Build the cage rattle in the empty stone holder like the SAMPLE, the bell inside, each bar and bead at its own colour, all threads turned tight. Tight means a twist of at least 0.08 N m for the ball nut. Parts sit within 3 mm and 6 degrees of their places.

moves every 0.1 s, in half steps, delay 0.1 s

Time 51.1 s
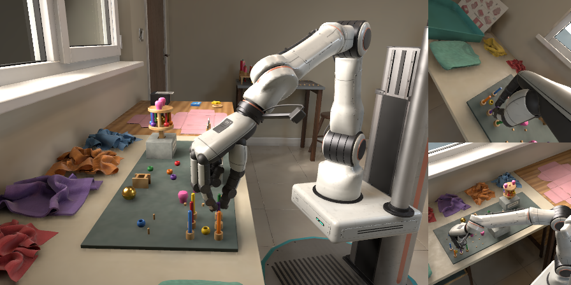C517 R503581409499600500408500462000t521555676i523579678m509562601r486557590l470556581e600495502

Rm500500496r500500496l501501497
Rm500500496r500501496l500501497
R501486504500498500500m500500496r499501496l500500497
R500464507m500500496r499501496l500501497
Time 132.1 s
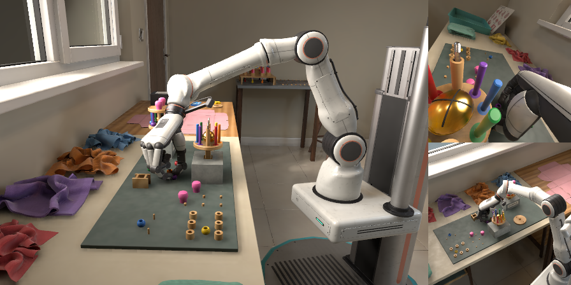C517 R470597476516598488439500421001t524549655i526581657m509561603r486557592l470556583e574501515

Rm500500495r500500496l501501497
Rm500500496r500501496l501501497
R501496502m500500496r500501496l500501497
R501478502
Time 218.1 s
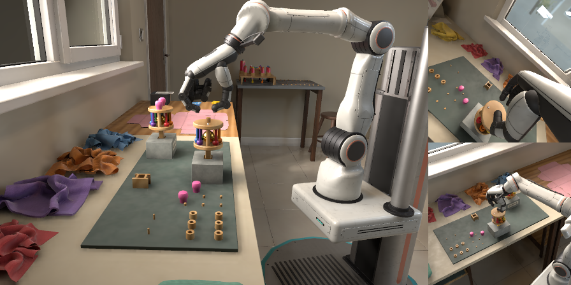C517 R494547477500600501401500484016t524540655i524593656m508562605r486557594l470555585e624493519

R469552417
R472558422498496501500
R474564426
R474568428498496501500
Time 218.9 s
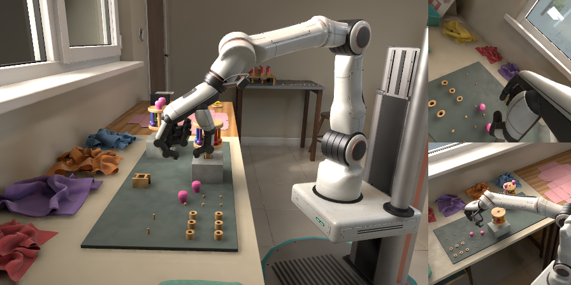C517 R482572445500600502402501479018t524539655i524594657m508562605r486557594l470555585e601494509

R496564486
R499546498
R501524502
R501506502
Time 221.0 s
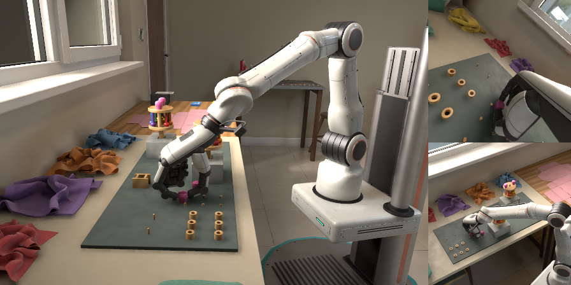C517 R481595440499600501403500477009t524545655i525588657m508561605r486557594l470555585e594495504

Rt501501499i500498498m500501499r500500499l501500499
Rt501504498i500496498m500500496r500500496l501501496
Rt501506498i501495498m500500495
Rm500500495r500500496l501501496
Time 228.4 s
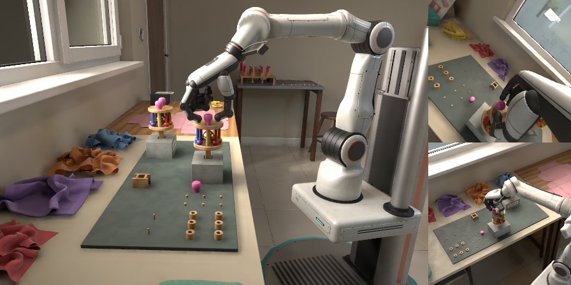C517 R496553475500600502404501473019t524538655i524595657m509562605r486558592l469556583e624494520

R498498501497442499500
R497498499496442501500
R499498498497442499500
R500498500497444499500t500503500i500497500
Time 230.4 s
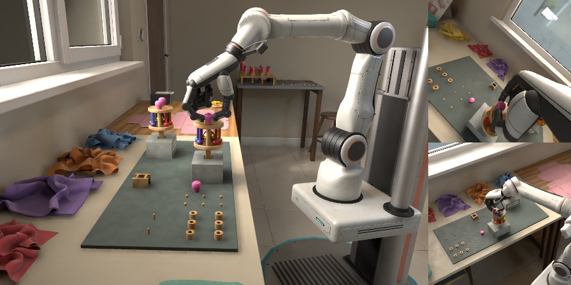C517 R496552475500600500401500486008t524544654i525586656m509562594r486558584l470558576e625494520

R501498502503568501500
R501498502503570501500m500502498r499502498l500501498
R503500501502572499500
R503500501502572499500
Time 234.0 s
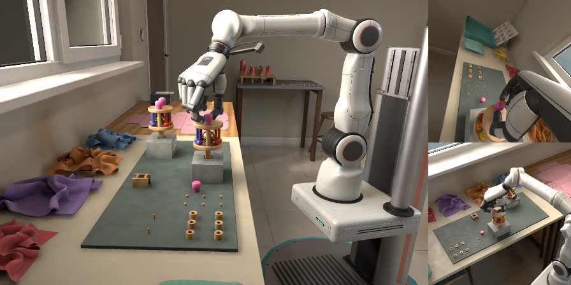C517 R495553475499600501443500418015t524541655i524592657m509562605r486557594l469555585e613493516

R503500501499504498500i501494500
R501498502t500497500i501494500
R501498502500506500500t500498500i500499499
R501500502500522500500t501502499i500498498m500500499r500500499l501500499
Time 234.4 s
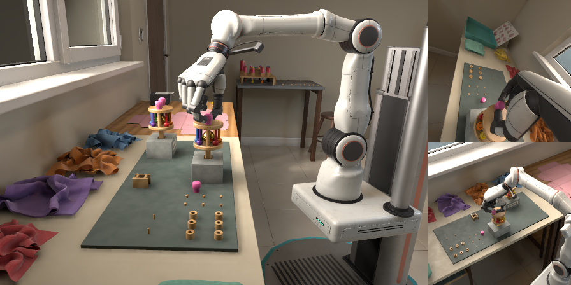C517 R495553474500600501442500419010t524542655i525586657m509562605r486557594l469555585e613493516

R501500502500540500500t501505498i501496497m500500496r500500496l501501496
R502496503501552502500t501507498i501494498m500500495
R504498502501556502500m500500495r500500496l501501496
R504498502501558502500m500500496r500500496l501501496
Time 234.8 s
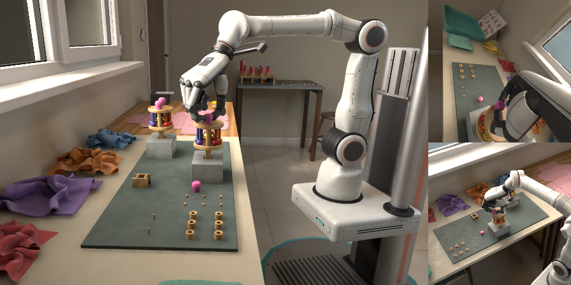C517 R495553475500600501423501436009t524543654i526584656m509562601r486557591l470556581e619493517

R503498501501558502500m500500496r500500496
R503498501501558502500m500500496r500501496l500501497
R503498501501558502500m500500496r500501496l500501497
R503498501503560501500m500500496r499501496l500501497
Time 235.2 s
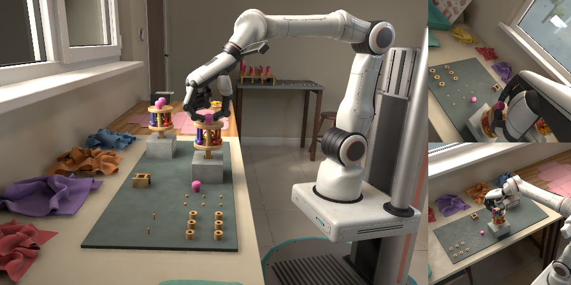C517 R496553475500600500403500474008t524544654i526584656m509562596r486557586l470557577e625494520

R501498502503562501500m500501496r499501496l500501497
R501498502503566501500
R503498501503570501500m500502498r500502498l500501498
R502498499502572499500
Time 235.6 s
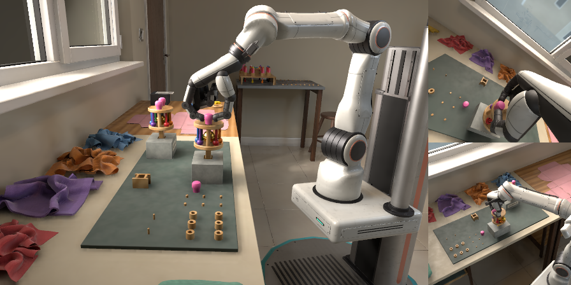C517 R496553475500600500402500521009t524544654i526585656m509563591r486558581l469559573e622493521

R502498499502572499500
R502498499503572498500m500500499r499502499
R502498499503564498500
R501498497502550496500
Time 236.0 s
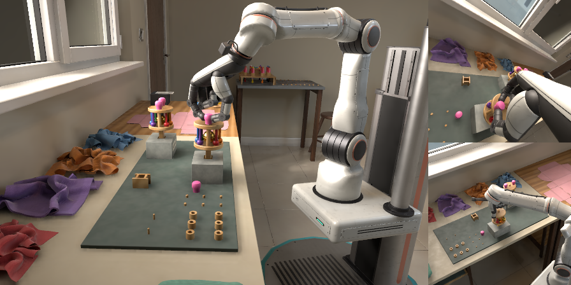C517 R497552475499600500427499568009t524544655i526585656m509564589r486560580l469560572e611493514

R502498499501532497500
R501498502501514497500
Rt500502499i500497499
R501498502502498499500t499500500i500499500
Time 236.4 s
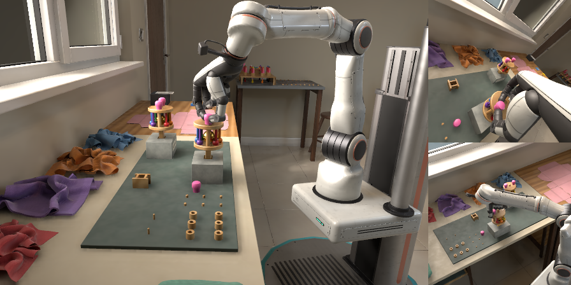C517 R497552475500600500447499585009t524544655i526585656m509564589r485561579l469560572e603493509

R500498500500496500500t500499500i500501500
R501498502500496500500t500499500i500502500
R501498502500476500500t501498500i500502500
R499498503500440500500t501497500i500503500
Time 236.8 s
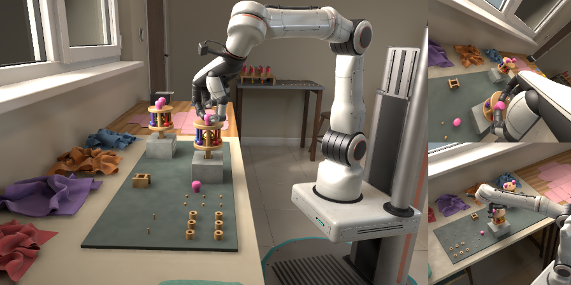C517 R497552475500600501445499584012t524542655i525586657m509564589r485561579l469560572e603493509

R501498504498414501500t500495500i499507500m500499506r500498505l501498504
R501498504498406501500t500498500m500499508l500498504
R499496503497408502500m500500508r501498509l500497508
R498496501497422502500m500500508l500499505
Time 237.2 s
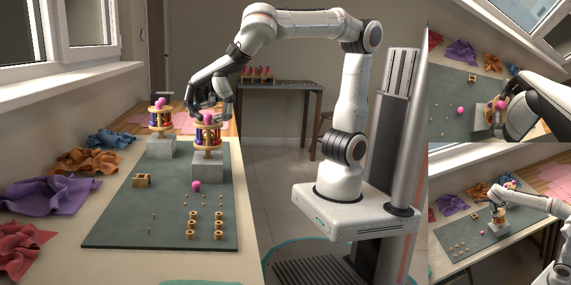C517 R496553475501600502409500542018t524538655i524593657m509563594r486559583l469558575e616493518

R498496501497434502500m500499507r500500505l501500504
R500498500497440502500m500499506r499500503l501500502
R499498503497442502500m500500503r499500503l501500502
R499498503497442502500l500500502
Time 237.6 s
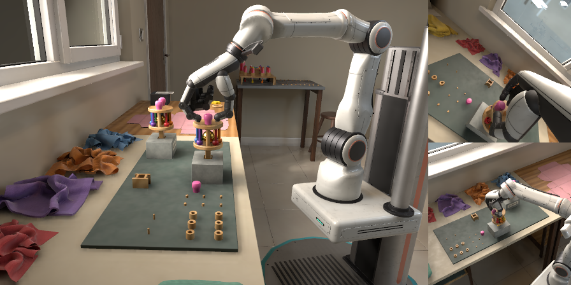C517 R496553475501600502400501490018t524538655i524594657m509562604r486558591l469557581e624494520

R498498501497444502500m500500501r500499502l500500502
R498498501497444502500
R498498501498442501500l501499501
R497498499498440501500
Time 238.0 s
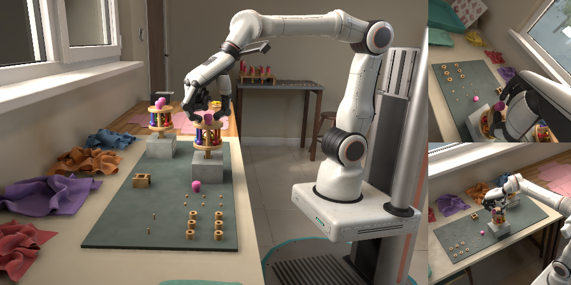C517 R496552475500600502414501450018t524538655i524594657m509562605r486557594l469556584e622493518

R499500498497440499500
R500500500497450499500t500505500i501494500
hold
Rt500504500i500494500
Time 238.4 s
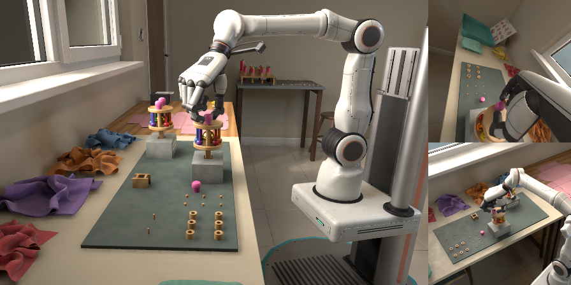C517 R495553474498600501441500419016t524540655i524593657m509562605r486557594l470555584e614493516

R501498502499504498500t500502500i500494500
Rt500502500i501494500
Rt500499499i500499499
R501500502500512500500t500502498i500498497m500500497r500500498l500500498
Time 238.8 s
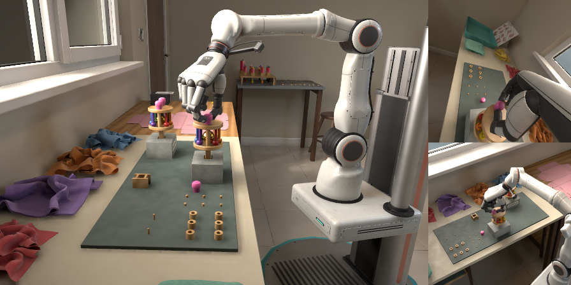C517 R495552475499600501442500418009t524543655i525586658m509562605r486557594l470555584e613493516

R501500502500532500500t501504498i501496497m500499495r500500496l501501496
R503498501500548500500r500500496
R503498501500556500500t501505499i501495499m500500495r500500496l501501496
R504498502501558502500m500500495r500500496l501501497
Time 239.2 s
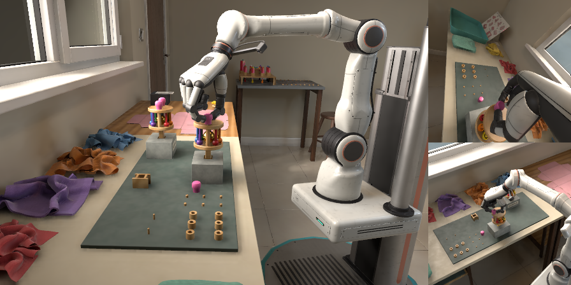C517 R495553475500600501426501432009t524543654i526585656m509561601r486557590l470556581e618493516

R504498502501558502500t501506498m500500496r500501496l501501497
R503498501501558502500m500500496r500501496l500501497
R501500502501558502500m500500496r500501496l500501497
R503500501503558501500m500500496r500501496l500501497
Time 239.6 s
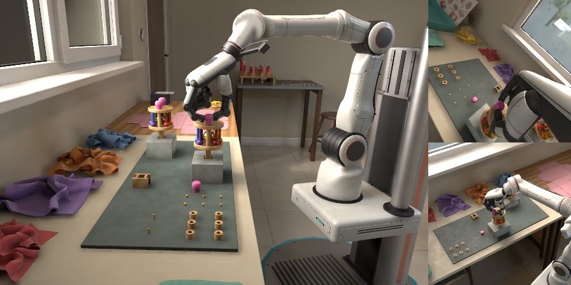C517 R496553475500600500405500469008t524544654i526585657m509561595r486558585l470558577e624494519

R503498501503560501500m500501497r500501496l500501497
R501498502503564501500
R501498502503570501500m500502498r499502498
R502498499503574501500
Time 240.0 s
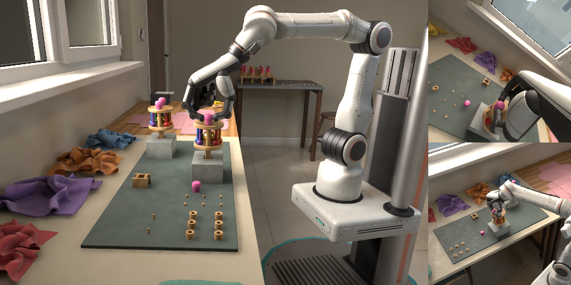C517 R496552475500600500401500514009t524544654i526585657m509562591r486559580l469559573e623493521

R502498499502574499500
R502498499502572499500
R502498499503570498500
R502498499502556496500
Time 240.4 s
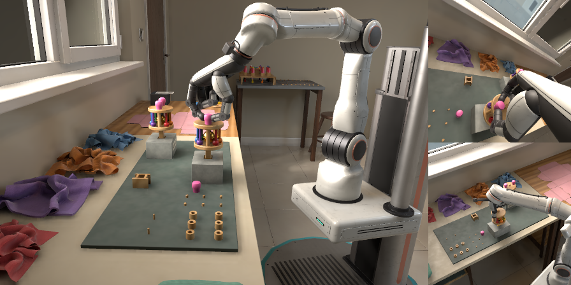C517 R496552475499600500423499563009t524544654i526585657m509564589r486560580l469559573e612493515

R501500497501540497500t501504499r500501499
R500498500502520499500t500501500i500499500
Rt500499500i500501500r500499500
Ri500501500r500499500
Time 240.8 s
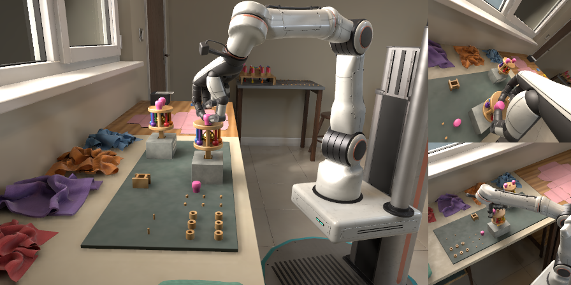C517 R496552474499600501446499584010t524543655i525586657m509564589r486560579l469559572e604493509

Rt500498499i500502499
Rt500498500i500502500
Rt500495500i499507500m500499502r500500502l500499502
Rt500496500m500499508r500497504
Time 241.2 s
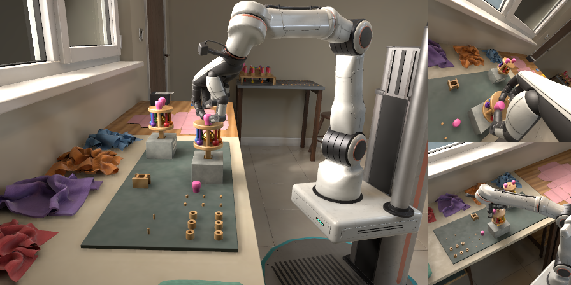C517 R496552474500600501446499584014t524541655i525589657m509564589r486559580l469559573e603493509

Rt500499500m500499508r500498508l501498507
Rm500500509r500499506l501499504
Rm500500508r500500504
R501500502499498498500r500500503l501498504
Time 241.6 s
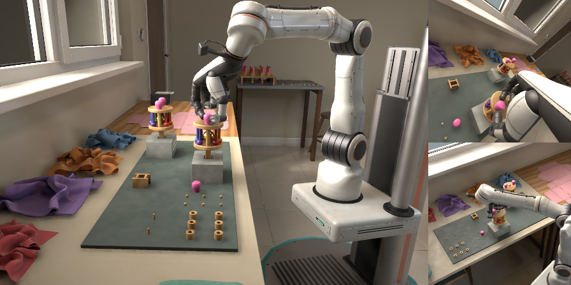C517 R496552474500600501446499584018t524538655i524594657m509562600r486557588l469557578e603493509

R502500503499472498500m500500503r500500503
R501498504500434500500r500500503l501498504
R502496506498412501500r500500503l500500503
R501496504498404501500m500500501r500500503
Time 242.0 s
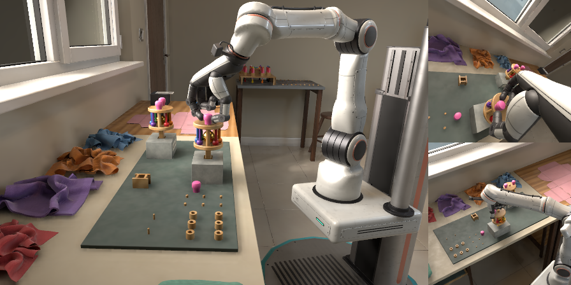C517 R496553475501600502422500563018t524539655i524594657m509562605r486557592l470555583e609493513

R499496503497408502500
R498496501497422502500
R498498501497434502500
R498498501497438502500
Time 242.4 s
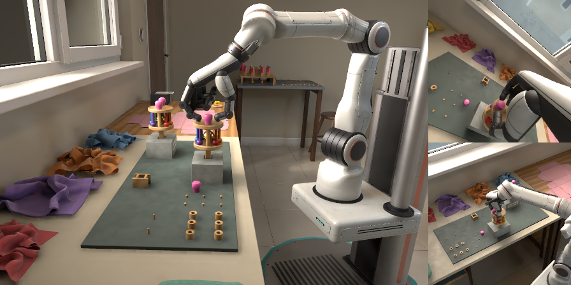C517 R496552475502600502400502505018t524539655i524594657m509562605r486557594l470555585e622493520

R499498503498440504500
R499498503498444504500
R500498500497444502500
R497498499496444501500
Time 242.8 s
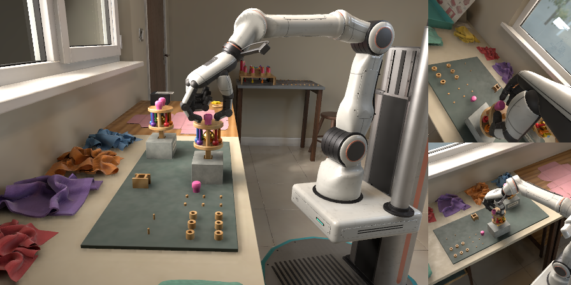C517 R496553475500600503408501462018t524539655i524594657m509562605r486557594l470555585e624494519

R497498499497442499500
R498498501498440501500
R500498500497442499500t500501500i500498499
R500498500497460499500t500505500i500494499
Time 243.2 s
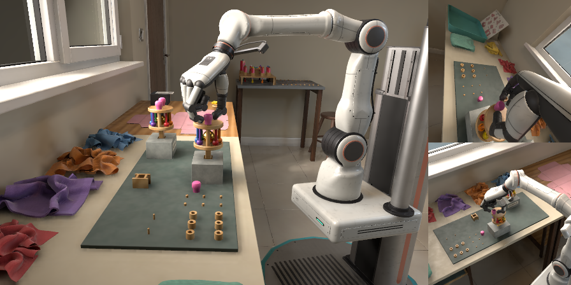C517 R495552475499600502432501426018t524539655i524594657m509562605r486557594l470555585e618493516

Ri500495500
Ri500495500
R501500502499502498500t500502500i501495500
Rt500502500i501495500
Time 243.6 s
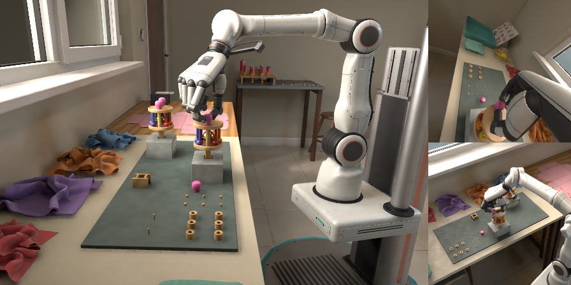C517 R495552475499600501442500419010t524543655i525588657m509562605r486557594l470555585e613493516

R501500502500504500500t500498500i500499500
R501500502500520500500t500501499i500498499m500500498r500500498l501500499
R501500502500538500500t500504498i500496498m500499495r500500496l501501496
R504498502500550500500r500500496
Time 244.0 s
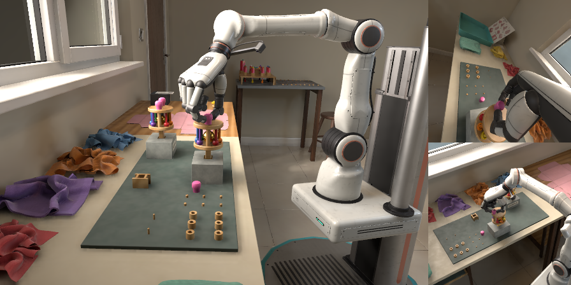C517 R495553475500600501433501425010t524543654i525586657m509562604r486557593l470555584e615493516

R504498502501556502500t501506498i501495498m500500495r500500496l501501496
R504498502501558502500m500500495r500500496l501501496
R503498501501558502500m500500496r500500496
R503498501503558501500m500500496r500501496l500501497
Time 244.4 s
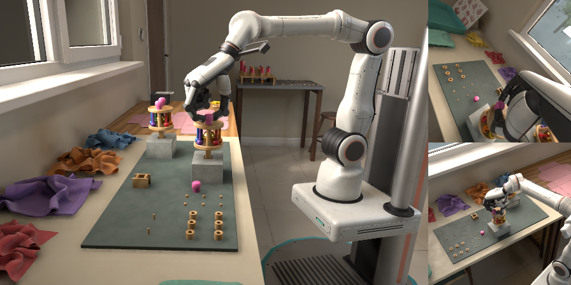C517 R496553475500600501409501459008t524544654i525585656m509562597r486557587l470557578e623493518

R503498501503558501500m500500496r500501496l500501497
R503498501501560502500m500500496r499501496l500501497
R503498501501564502500m500501496r499501497l500501497
R501498502503568501500
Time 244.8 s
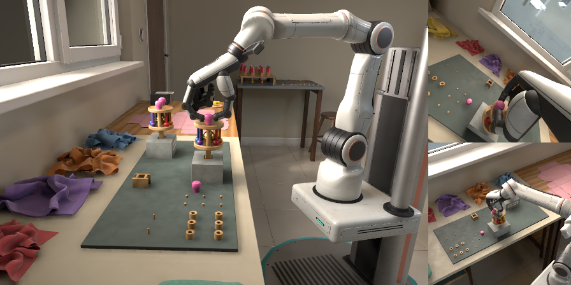C517 R496553475500600500400500502008t524544654i525585656m509562592r486558582l470558574e625494521

R500496500503570501500m500502498r500502498l500501498
R502496499502572499500
R502498499503572498500
R502498499503572498500r499502499
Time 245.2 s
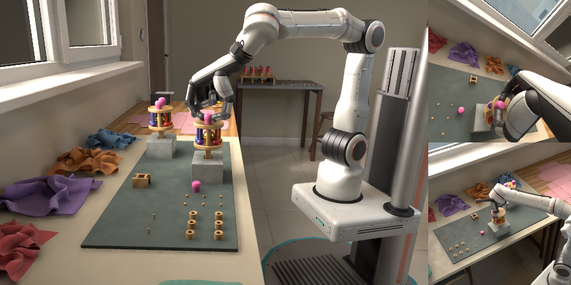C517 R497552475499600499415500552009t524544654i525585656m509564589r486560580l469559572e617493518

R502498499503564498500
R502498499501552497500
R502500499501534497500
R502500499501516497500
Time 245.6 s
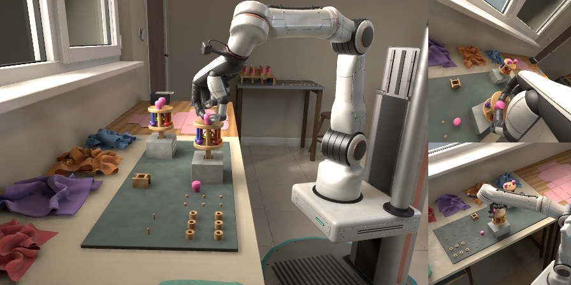C517 R497552475499600500445500583009t524544654i525585656m509564589r485561579l469560572e605493510

Rt501503499i500497499
R501496502502498499500t500501500i500499500
R501496502502496499500t500499500i500501500
R501498502500496500500t500498500i500502500
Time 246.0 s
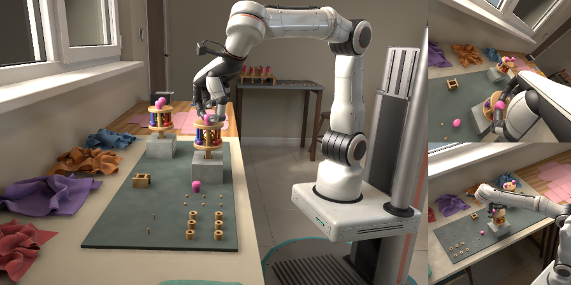C517 R497552475500600501447499585010t524544655i525586657m509564589r485561579l469560572e603494509

R501498502500480500500t500498499i500502499
R501498504500444500500t500497500i500502500
R501498504499414498500t500495500i499506500m500499505r500499502l500499502
R499498503497404499500t500497500i499506500m500498510r500497509l501497508
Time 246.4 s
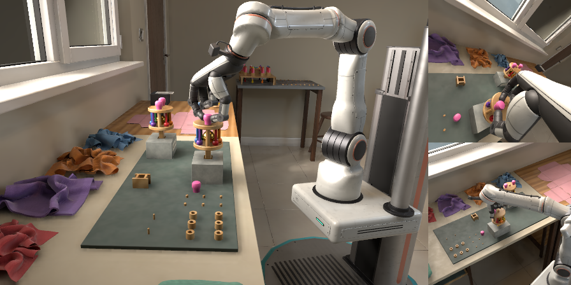C517 R497552475501600502426500567014t524541654i525589657m509564590r485561579l469559572e607493512

R498498501497406502500t500499500m500498511r501499507l500498505
R499498503496418505500m499500508r501499503l501497505
R499496503496430505500m499500506r500500503l501498504
R500498500497436502500
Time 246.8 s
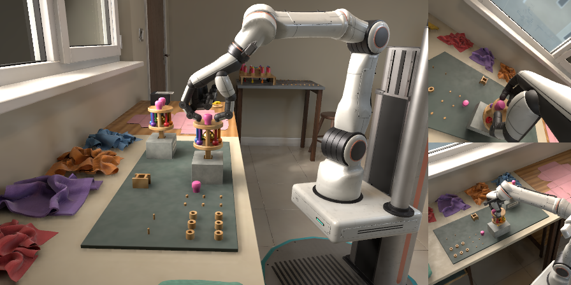C517 R496553475501600502400501508018t524539654i524594657m509562602r486559587l469555579e621493520

R500498500497440502500m500500502r499500503l501500503
R498498501497442502500r500500503l501500502
R499498503498444501500r500500503l500500502
R498498501498444501500r500499502l500501502
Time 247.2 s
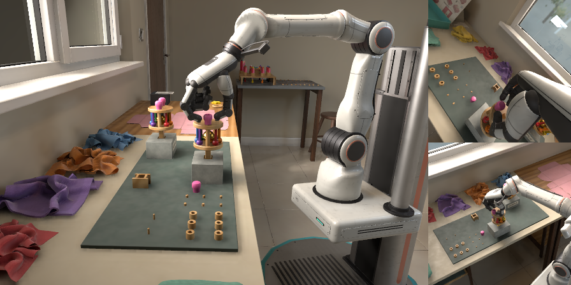C517 R496552475500600502406501465018t524539654i524595657m509561605r486558591l470555583e624494519

R497498499497440499500r500499502
R497498499497440499500
R498500501497440499500
R500500500497454499500t501505500i501495500
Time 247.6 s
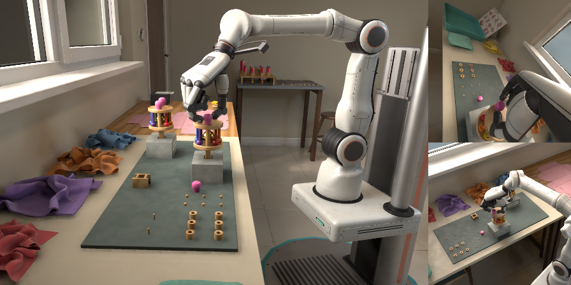C517 R495552475499600502430501428018t524539654i524595657m509562605r486557594l470556585e618493517

R500500500497478499500
R500498500499496498500i500495500
R501498502499504498500i500495500
Rt500501500i501495500
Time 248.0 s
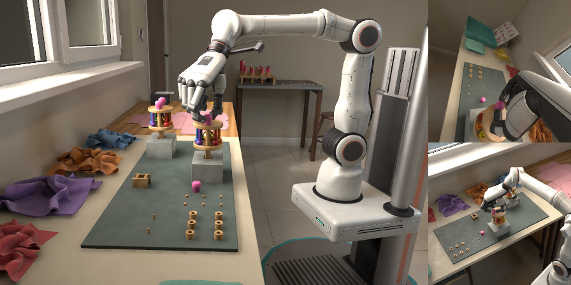C517 R495552475499600502442501419011t525543654i525590657m509562605r486557594l470556585e613493516

Rt500502500i501494500
R501500502500514500500t500499500i500499499
R501500502500536500500t500502499i500498498m500500498r500500498l501500498
R504500502500550500500t500504498i500496497m500500495r500500496l501500496
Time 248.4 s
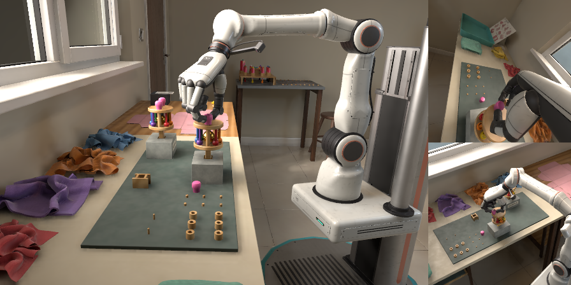C517 R495553475500600501435501424010t524543655i525586657m509562605r486557594l470556585e614493516

R504498502501554502500r500500496
R504498502501556502500t501505499i501495499m500500495r500500496l501501496
R503498501501558502500m500500496r500500496l501501496
R503498501501558502500m500500496r500501496
